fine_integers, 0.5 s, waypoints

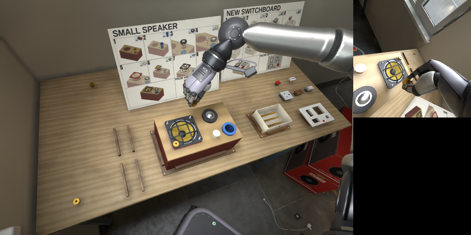R 440 -257 212, 0 0 -100, 26 97 0, 7, tips 13 24 105, 13 50 106, 6 38 53, -8 36 47. Base. Camera 338 49 630, 23 -47 -85, -82 -56 9
43983,-25685,21233,-4126,-31136,-17,692,1256,2446,10454,1302,5021,10565,571,3776,5293,-846,3629,4702,0,0,0

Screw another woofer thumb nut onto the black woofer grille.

43986,-25631,16676,-4122,-31114,-19,0,1318,2785,10349,1302,4734,10466,574,3673,5825,-845,3500,5060,17,-1,1
